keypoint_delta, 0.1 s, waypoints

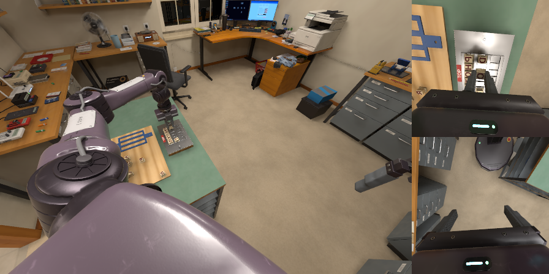R 370 280 68, 0 100 0, -82 0 58, 110. L -211 578 569, 0 100 -1, 89 0 45, 18. Base. Head 35 50. Camera 660, 0 77 64, 100 0 0

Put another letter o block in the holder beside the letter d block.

R499499499500501500501500500 L500506504494499499508499506 B501500500 E496500
